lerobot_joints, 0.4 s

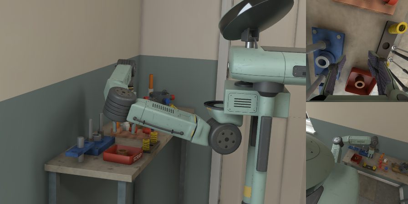R joints -18 105 76 103 73 100 -2, 609 -278 81, 1 1 -100, -100 -6 -1, 61. Torso joints 557. Base. Camera 269 1690 600, 11 -97 -20, -99 -12 4
{"j1.pos": -17.7, "j2.pos": 104.6, "j3.pos": 75.9, "j4.pos": 103.1, "j5.pos": 72.8, "j6.pos": 100.3, "j7.pos": -2.2, "grip.pos": 51, "t1.pos": 556.7, "forward.pos": 0.0, "left.pos": 0.0, "turn_left.pos": 0.0}

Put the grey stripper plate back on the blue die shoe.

{"j1.pos": -14.3, "j2.pos": 104.5, "j3.pos": 73.7, "j4.pos": 113.2, "j5.pos": 70.0, "j6.pos": 98.8, "j7.pos": -8.5, "grip.pos": 51, "t1.pos": 556.7, "forward.pos": -0.1, "left.pos": 0.2, "turn_left.pos": 0.0}
